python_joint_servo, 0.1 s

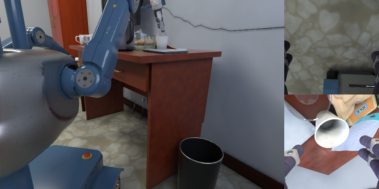R joints 158 13 45 -25 -90 -19, 587 -411 887, 29 -26 -92, 95 15 26, 90, tips 0 -54 146, 12 53 147, -12 53 147. L joints 121 0 63 0 -57 90, 659 225 445, 0 0 -100, 0 -100 0, 126, tips 0 75 145, 12 -74 147, -12 -74 147. Torso joints 229. Camera -422 -472 825, 94 15 -32, 17 -99 1
right.servo_j([2.752, 0.224, 0.792, -0.428, -1.579, -0.323])
right.gripper.move(0.090)
right.move_thumb(0.000, -0.054, 0.146)
right.move_index(0.012, 0.053, 0.147)
right.move_middle(-0.012, 0.053, 0.147)
left.servo_j([2.120, 0.000, 1.103, 0.000, -1.002, 1.571])
left.gripper.move(0.126)
left.move_thumb(0.000, 0.075, 0.145)
left.move_index(0.012, -0.074, 0.147)
left.move_middle(-0.012, -0.074, 0.147)
torso.move(0.229)

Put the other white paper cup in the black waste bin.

right.servo_j([2.735, 0.212, 0.772, -0.414, -1.582, -0.329])
